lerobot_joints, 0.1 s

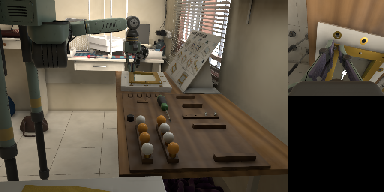R joints -104 96 82 91 84 97 89, 519 461 55, 0 0 -100, 98 22 0, 12. Torso joints 591. Base. Camera 493 -881 366, 7 94 -33, 100 -6 5
{"j1.pos": -103.5, "j2.pos": 95.6, "j3.pos": 82.3, "j4.pos": 91.3, "j5.pos": 84.0, "j6.pos": 97.4, "j7.pos": 88.9, "grip.pos": 10, "t1.pos": 590.9, "forward.pos": 0.0, "left.pos": 0.0, "turn_left.pos": 0.0}

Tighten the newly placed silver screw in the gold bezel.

{"j1.pos": -103.8, "j2.pos": 96.2, "j3.pos": 82.9, "j4.pos": 91.4, "j5.pos": 83.5, "j6.pos": 96.7, "j7.pos": 63.2, "grip.pos": 18, "t1.pos": 591.2, "forward.pos": -0.2, "left.pos": 0.0, "turn_left.pos": 0.0}
